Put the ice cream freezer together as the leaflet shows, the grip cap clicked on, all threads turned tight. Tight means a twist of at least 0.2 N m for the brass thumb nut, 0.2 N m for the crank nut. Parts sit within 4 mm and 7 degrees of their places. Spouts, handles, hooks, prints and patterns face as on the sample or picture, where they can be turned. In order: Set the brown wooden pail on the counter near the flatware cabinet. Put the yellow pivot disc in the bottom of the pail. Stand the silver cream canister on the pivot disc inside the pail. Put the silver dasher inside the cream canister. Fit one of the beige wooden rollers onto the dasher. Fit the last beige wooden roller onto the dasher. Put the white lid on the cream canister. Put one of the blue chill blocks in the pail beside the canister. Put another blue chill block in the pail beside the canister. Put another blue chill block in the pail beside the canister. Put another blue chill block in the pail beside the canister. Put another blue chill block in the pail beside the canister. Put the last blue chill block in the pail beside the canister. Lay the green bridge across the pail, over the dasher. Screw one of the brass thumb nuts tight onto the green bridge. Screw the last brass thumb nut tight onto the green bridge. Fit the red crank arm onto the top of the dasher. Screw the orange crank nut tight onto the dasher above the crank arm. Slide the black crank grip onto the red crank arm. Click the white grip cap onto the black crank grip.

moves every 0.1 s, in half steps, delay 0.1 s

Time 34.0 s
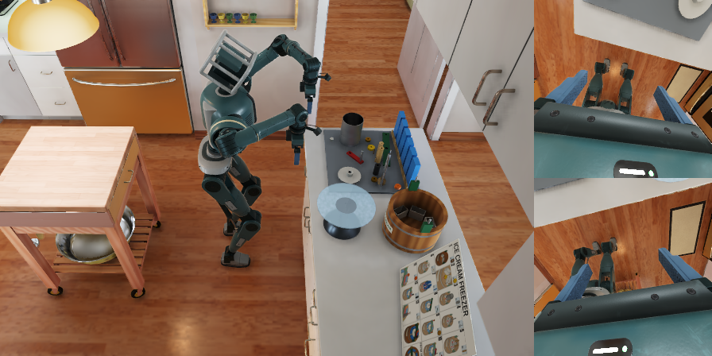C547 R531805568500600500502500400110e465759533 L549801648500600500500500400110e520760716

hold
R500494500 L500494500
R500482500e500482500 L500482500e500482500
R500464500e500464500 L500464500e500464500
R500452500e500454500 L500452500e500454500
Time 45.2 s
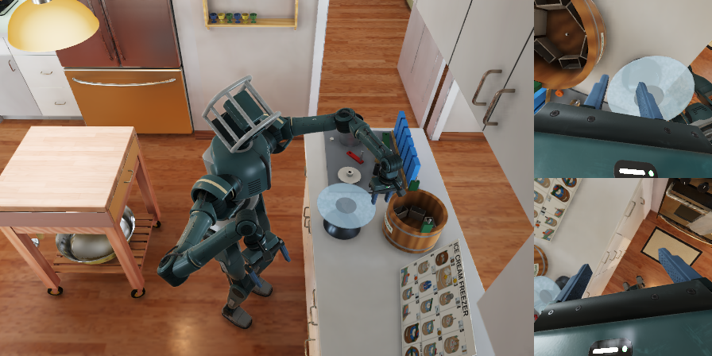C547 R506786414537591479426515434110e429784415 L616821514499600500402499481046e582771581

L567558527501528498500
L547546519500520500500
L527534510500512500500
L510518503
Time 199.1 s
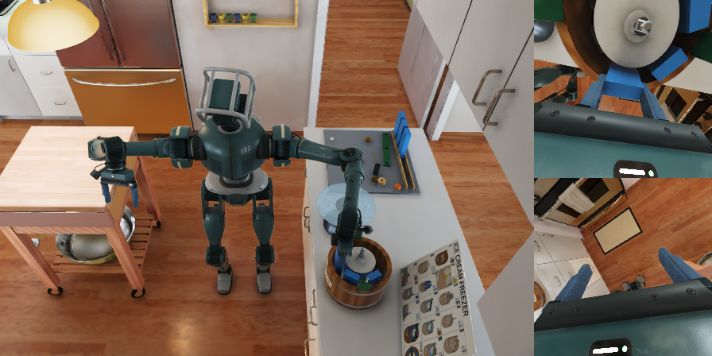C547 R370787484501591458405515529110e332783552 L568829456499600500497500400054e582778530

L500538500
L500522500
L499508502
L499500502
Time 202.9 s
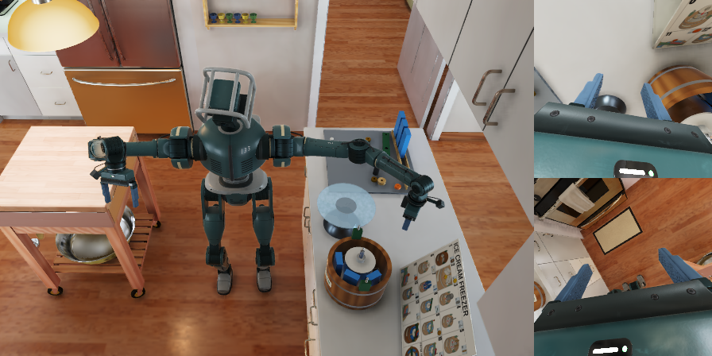C547 R370787484501591458405515529110e332784552 L639827493500600500450500414064e594786552

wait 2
B497502504
B490506514
L502502501 B480511529
B470516544
B462520556
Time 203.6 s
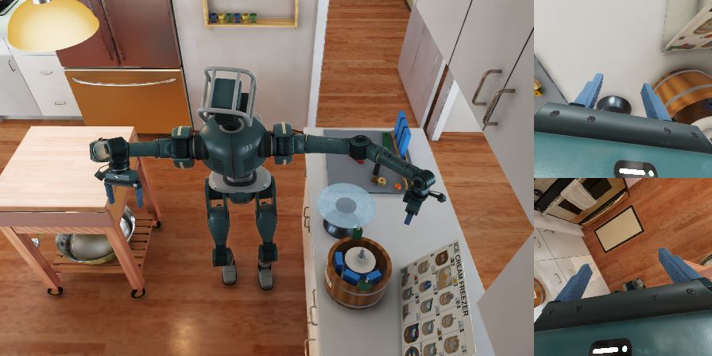C547 R376787483503591458404515525110e336784551 L644827503501600500453500412064e597786561

B456522564
B452524570
B450525573
B452524571
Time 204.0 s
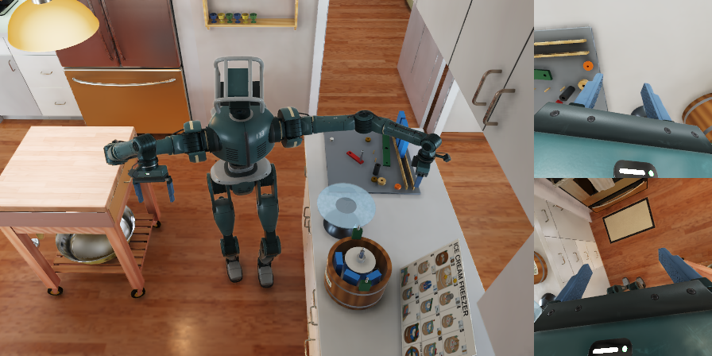C547 R405787488511591460401515507110e352784546 L665827558500600500471500404064e608786605

B455523566
B461520557
B470516544
B479511532
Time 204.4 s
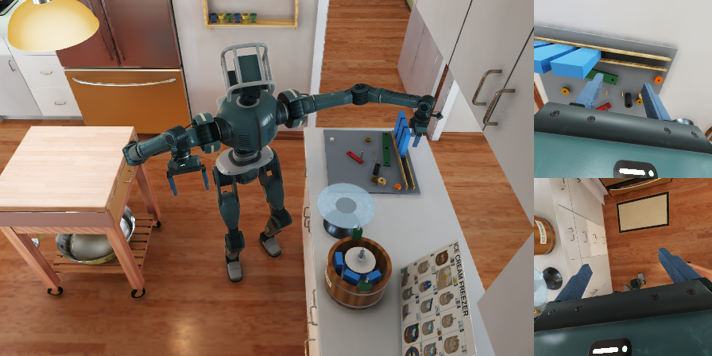C547 R434786500518591462402514487110e371784545 L675827619500600499490499401064e610786653

B490506517
hold
hold
hold
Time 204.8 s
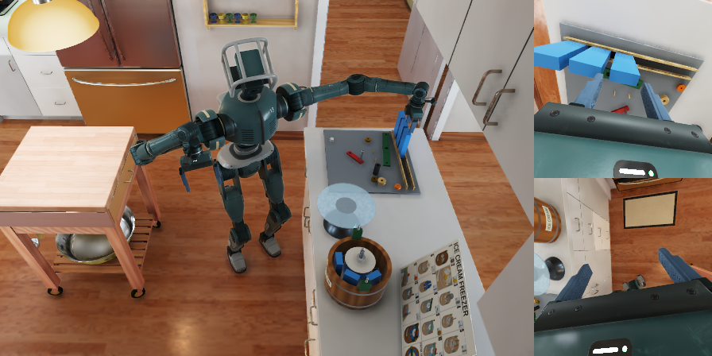C547 R442786504521591463403514481110e377784545 L676827637500600499496499400064e608786668

hold
hold
hold
hold
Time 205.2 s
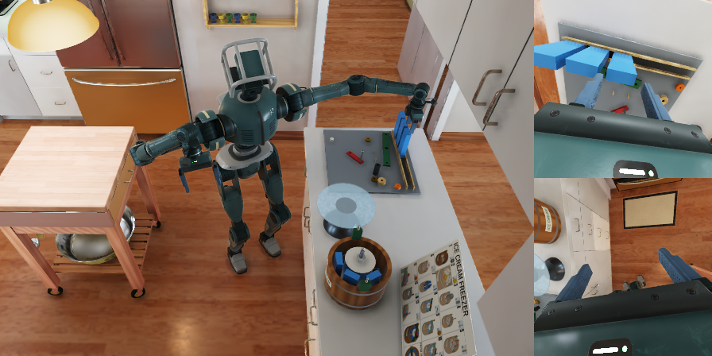C547 R442786503521591463403515481110e376784545 L676827636500600500496500400064e608786667

hold
hold
L499496502
L499494502500500500497
L500504504
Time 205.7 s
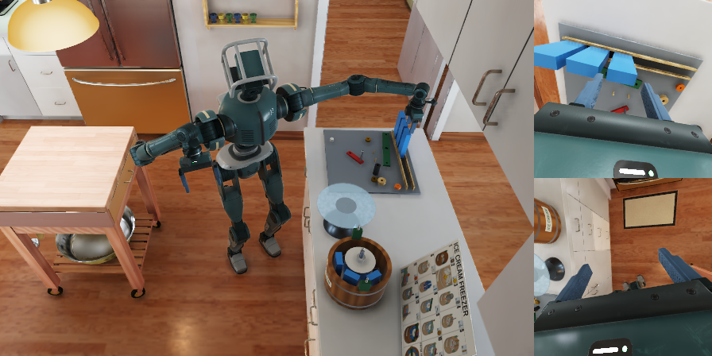C547 R442787503521591463403515481110e376784545 L675827637500600500496500400064e608786668

L500514504
L500514504499498502500
hold
L500500500498500499500
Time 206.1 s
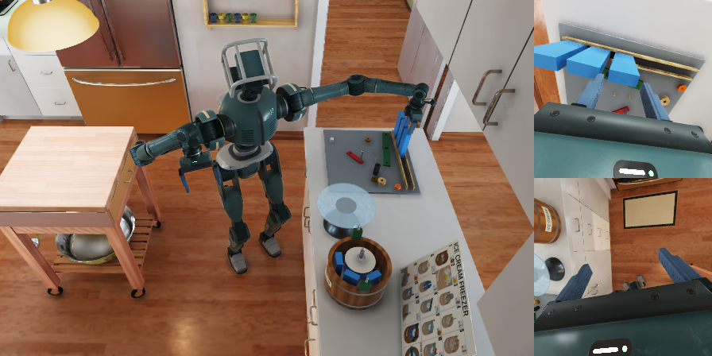C547 R442786503521591463403515481110e376784545 L675829637500600500496500400061e608787669

hold
L500500500
hold
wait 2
L500500500
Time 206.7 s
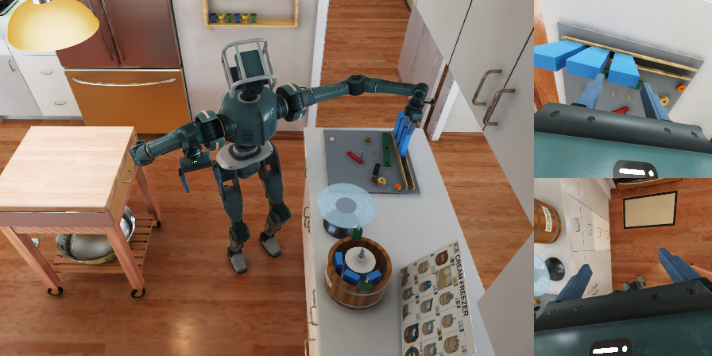C547 R442787503521591463403515481110e376784545 L675829637500600499496499400061e608787669

L501500498
hold
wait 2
L500510500
L498522499
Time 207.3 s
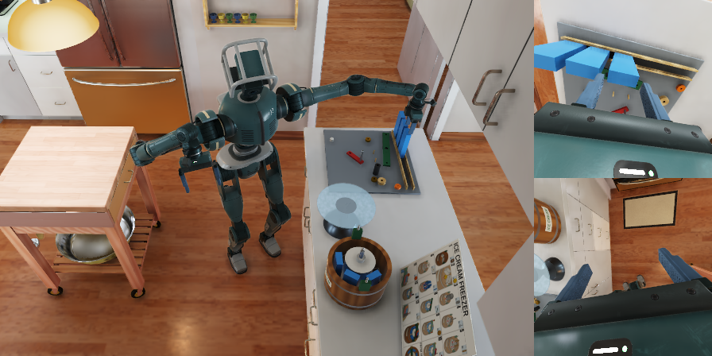C547 R442787503521591463403515481110e376784545 L675829637500600499496499400061e608787669

L500536500
L500542500
L500534500
L500522500
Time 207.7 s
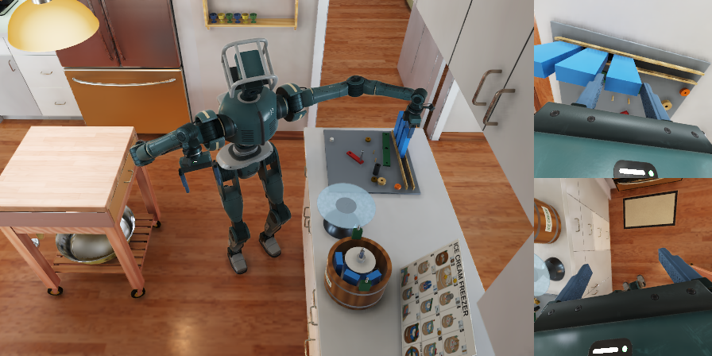C547 R442787503521591463403515481110e376784545 L675837637500600499496499400061e608789670

L500512500
hold
L500500500
L500498500500500500487
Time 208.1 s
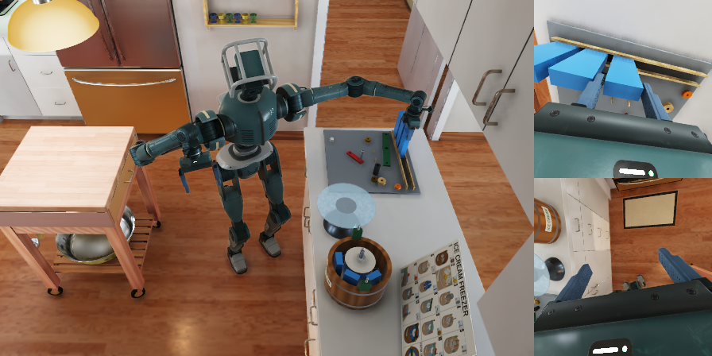C547 R442787503521591463403515481110e376784545 L675839637500600499496499400061e608790671

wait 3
L500500500500500500493
hold
hold
L501486498
L499466497
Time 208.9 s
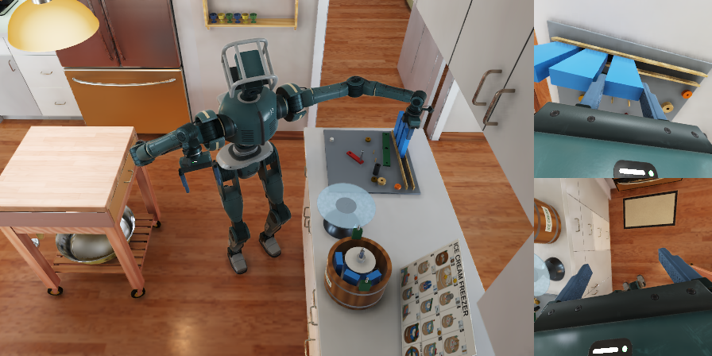C547 R442787503521591463403515481110e376784545 L675839637500600499497499400054e608790671

L492440486500496500500
L485418474500490500500
L477412455500484500500
L471418445500480500500e497462476
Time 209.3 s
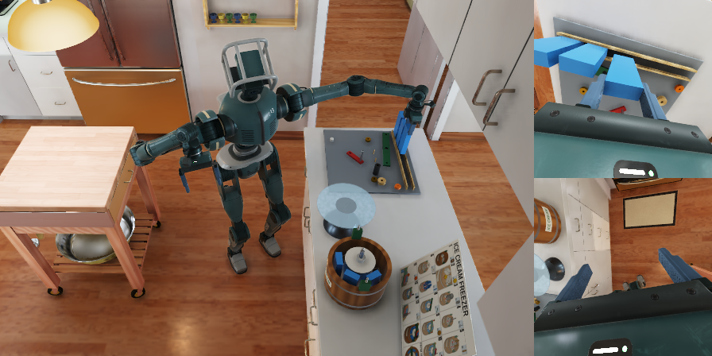C547 R442786503521591463403515481110e376784545 L674827634500600499500499400054e608787668

L465424438500478500500
L462426436500476500500
L459428432500476500500
L460428431500476500500
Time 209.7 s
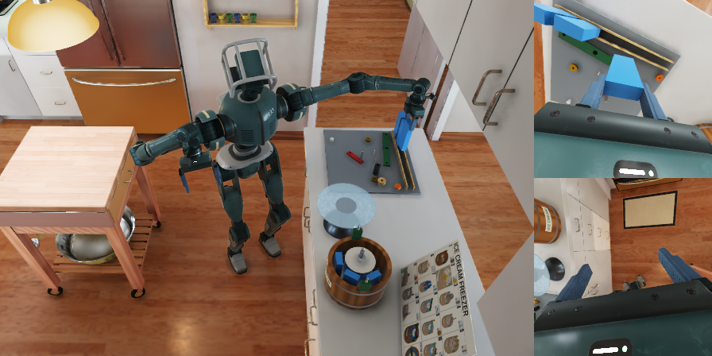C547 R442786503521591463403515481110e376784545 L667811622500600499516499401054e608779662

L463434434500476500500
L465440438501478498500
L474454452501484498500
L483472468500490500500
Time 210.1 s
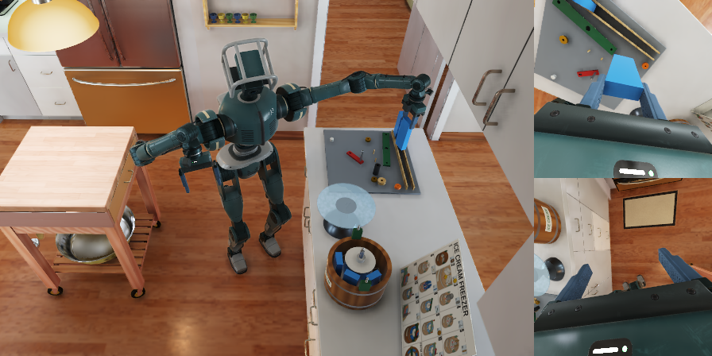C547 R442787503521591463403515481110e376784545 L659797608500600500533500406054e606772653

L492488486499494502500
hold
hold
hold
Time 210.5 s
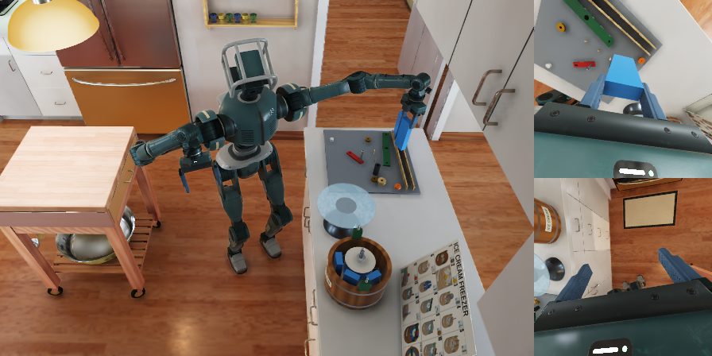C547 R442786503521591463403515481110e376784545 L656793604499600500538500408054e605770649

B501499499
B508497490
B520491473
B533485455
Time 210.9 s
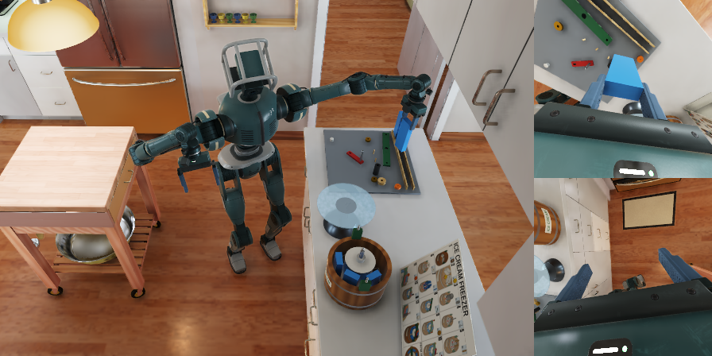C547 R440786503520591463402514483110e376784545 L656793599499600499536500407054e606770647

B542480443
B545478439
L498498499 B542480444
B534484454
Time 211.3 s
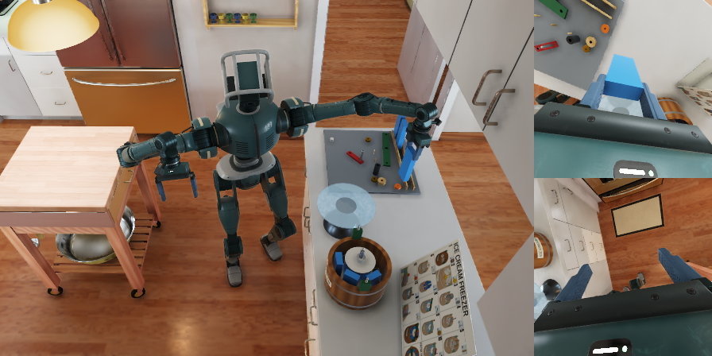C547 R419787490513591460401515500110e364784544 L648793549499600500520500402054e606770608

B521490470
B510496486
B511498486
B524497471
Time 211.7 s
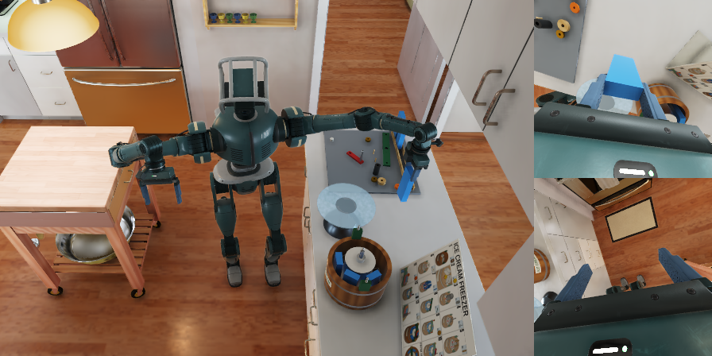C547 R408787486510591459401515508110e356784544 L641793526500600500512500401054e604770584

B539493453
B549491442
L495498493501500498500 B551490440
B545491446
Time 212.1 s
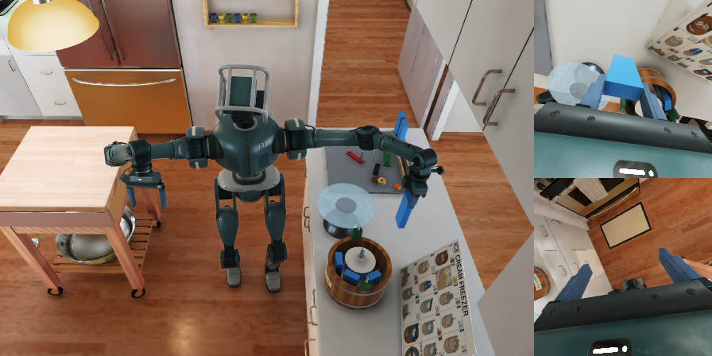C547 R392787479504591458403515522110e350784545 L629793486499600500498500400054e601770554

B533494460
B518497478
hold
hold
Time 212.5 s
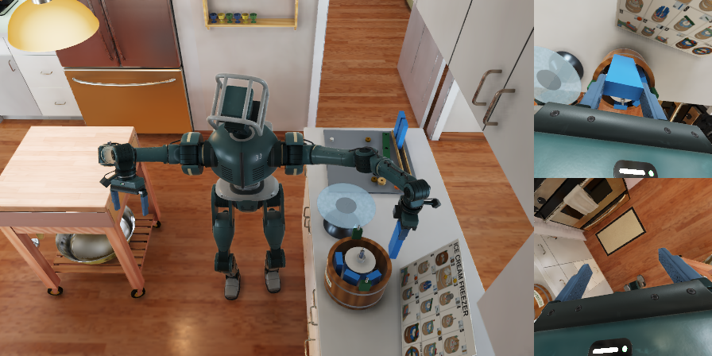C547 R380787475500591458406515531110e344784545 L616793458500600500488500401054e595770524

hold
hold
hold
hold
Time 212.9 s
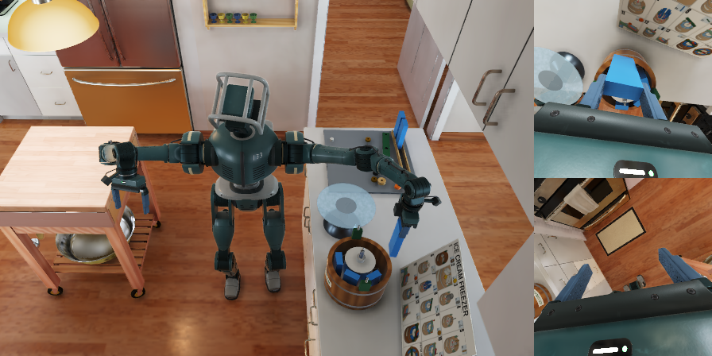C547 R381787476500591458406515531110e344784546 L617793460500600500488500401054e595770525

hold
L493490496500498500500
L484486491500496500500
L466494484500492500500
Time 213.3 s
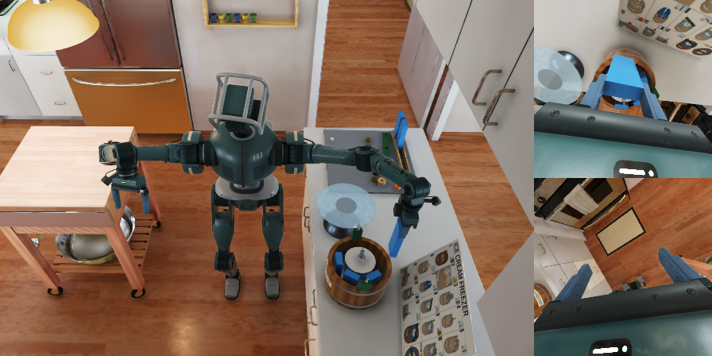C547 R381786477500591458406515531110e344784545 L616792459500600500489500401054e595770524

L455506478500488500500
L461512479500488500500
L474512486499492502500
L487508495
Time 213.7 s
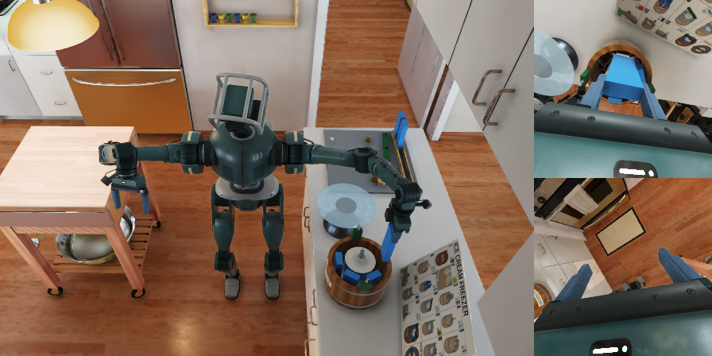C547 R381787476500591458406515531110e344784545 L608794455500600500497500400054e594770522

hold
hold
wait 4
L501496503
hold
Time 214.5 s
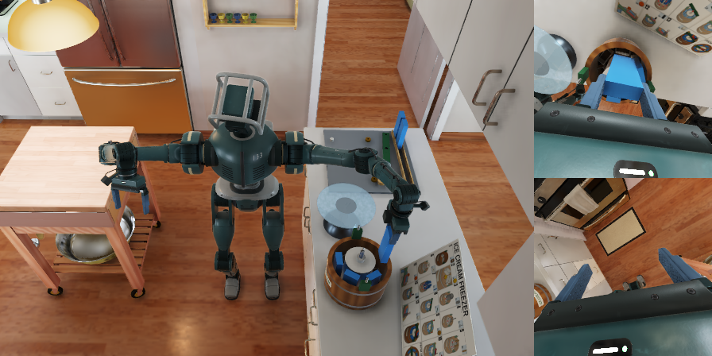C547 R381787477500591458406515531110e344784545 L608795455499600500497500400054e594771522

hold
hold
L498514499
L497534496
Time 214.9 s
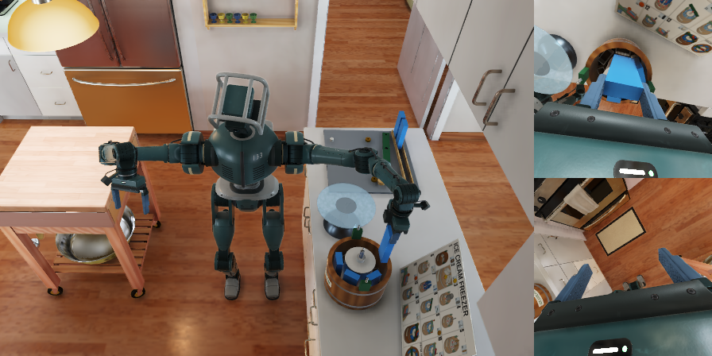C547 R381787476500591458406515531110e344784545 L608795455499600500497499400054e594771522

L499560497
L500582500
L499592502e525536525
L499592502e520532522
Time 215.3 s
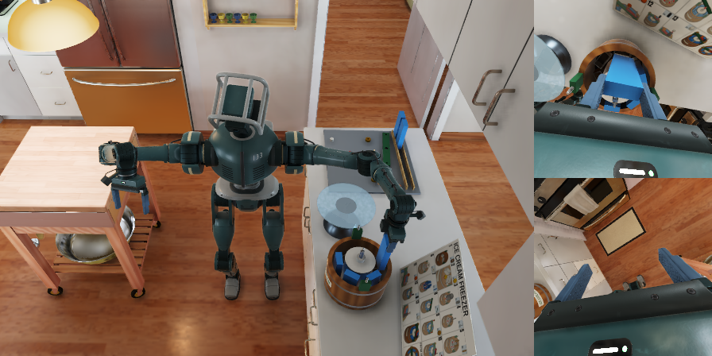C547 R381787476500591458406515531110e344784545 L608810455499600500497500400054e598777525

L499572502e513524514
L499552502
L498532499
L500522500
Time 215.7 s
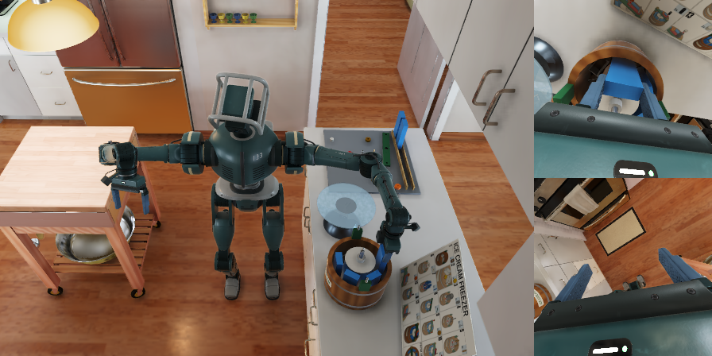C547 R381787476500591458406515531110e344784545 L607825455499600500498500400054e601782529

L500522500
L500528500
L500538500
L499546502
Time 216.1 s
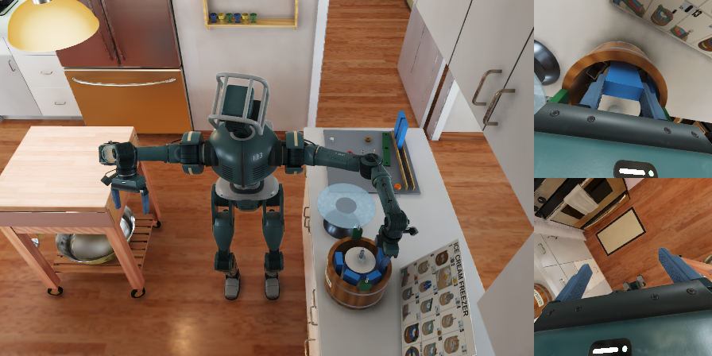C547 R381786477500591458406515531110e344784545 L607831454499600500497500400054e602785529

L499538502
L500522500500502500500
L500508500
hold
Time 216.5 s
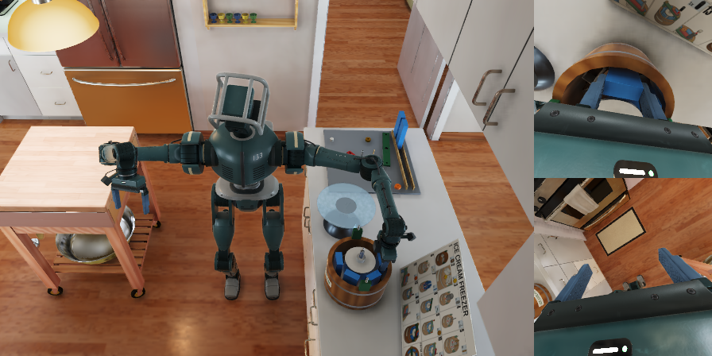C547 R381786477500591458406515531110e344784545 L607838454499600500497500400054e603787530

hold
L500502500500500500510
hold
hold
L500500500
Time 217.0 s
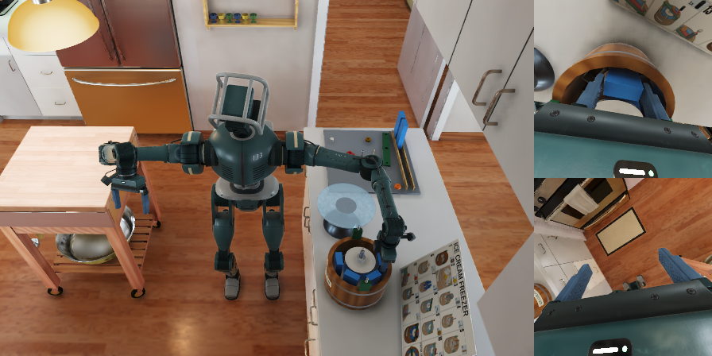C547 R381787477500591458406515531110e344784545 L607838454499600499497499400064e603788530

hold
hold
L500486500
L502470501
L516450509500506500500
